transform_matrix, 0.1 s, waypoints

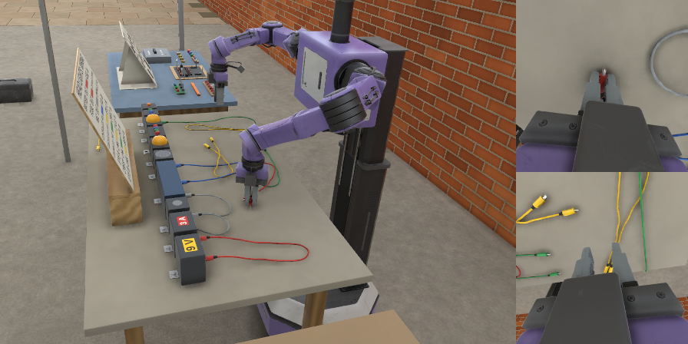R 380 -339 946, 1 1 -100, 2 -100 -1, 30. L 393 222 814, 0 0 -100, 92 -39 0, 11. Base. Camera 744 1380 1569, -27 -84 -47, -96 28 5
right matrix: 1.000 0.025 0.007 0.380 0.025 -1.000 0.005 -0.339 0.007 -0.005 -1.000 0.946; gripper: 0.030
left matrix: 0.392 0.920 -0.003 0.393 0.920 -0.392 -0.001 0.222 -0.002 -0.002 -1.000 0.814; gripper: 0.011
base: 0.000 0.000 0.000

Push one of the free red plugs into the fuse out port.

right matrix: 0.999 0.032 0.010 0.380 0.032 -0.999 0.005 -0.339 0.010 -0.005 -1.000 0.946
left matrix: 0.392 0.920 -0.002 0.393 0.920 -0.392 -0.003 0.222 -0.004 -0.001 -1.000 0.828; gripper: 0.000
base: 0.000 0.000 0.001
